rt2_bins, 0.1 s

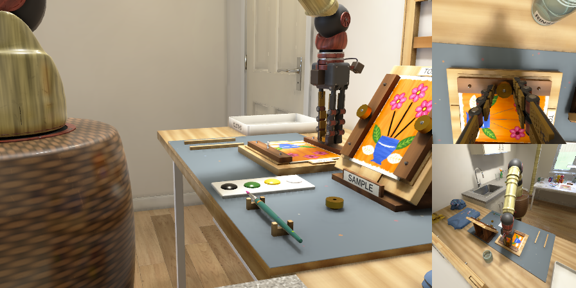R 762 44 72, 1 0 -100, -19 -98 0, 36. Base. Camera -35 -666 270, 53 82 -21, 84 -54 -1

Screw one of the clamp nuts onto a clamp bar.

0 128 128 128 128 128 128 255 128 128 128
